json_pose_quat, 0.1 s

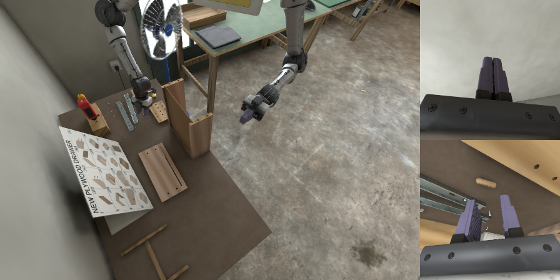R 405 -353 833, 23 -9 -97, 3 100 -8, 30. L 517 198 1120, 90 -43 0, 43 90 0, 0. Base. Camera 1007 170 1700, -52 -10 -85, -27 96 5
{"right": {"position": [0.405, -0.353, 0.833], "rotation": [0.119, 0.008, 0.992, -0.043], "gripper": 0.030}, "left": {"position": [0.517, 0.198, 1.120], "rotation": [0.689, 0.154, 0.691, -0.155], "gripper": 0.000}, "base": [0.000, 0.000, 0.000]}

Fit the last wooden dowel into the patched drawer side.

{"right": {"position": [0.406, -0.349, 0.834], "rotation": [0.089, -0.136, 0.986, -0.031]}, "left": {"position": [0.516, 0.198, 1.120], "gripper": 0.005}}
